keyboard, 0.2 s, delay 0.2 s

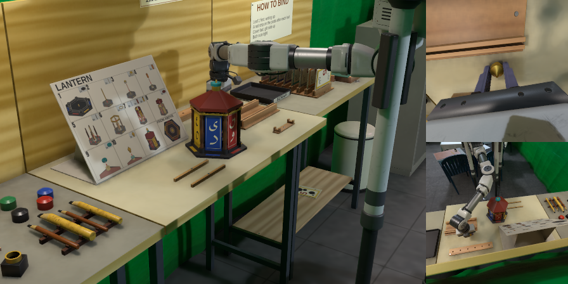R 23 652 1891, 0 100 0, -47 0 -88, 27. Base. Camera 677, 0 38 93, 100 0 0

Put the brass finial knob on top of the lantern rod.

> a1 r32 s15 q6 x27
